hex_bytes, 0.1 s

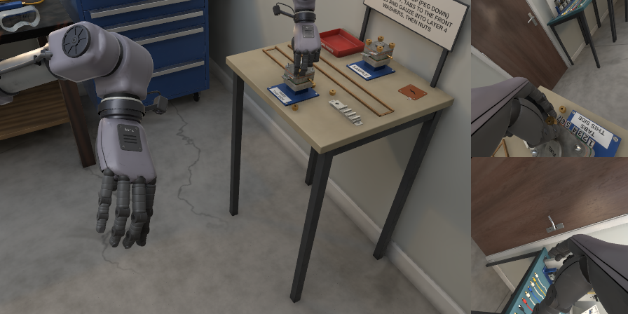R -158 506 438, -36 87 -35, 56 -10 -82, 96, tips 15 -12 123, 26 105 124, 5 106 125, -16 106 122, -40 102 103. L 207 696 1191, 0 100 0, -6 0 100, 11, tips 16 -33 124, 21 -58 125, 5 -60 125, -11 -40 65, -27 -38 59. Base. Camera 797, 2 66 75, 100 -3 0

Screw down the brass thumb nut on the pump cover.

8008008008008008000008008008008008008008008008008008008008008008007F78038047FF7FB969FEA7F77FB7F28008137F580080F7EF8007FF7F38008007EF800800800
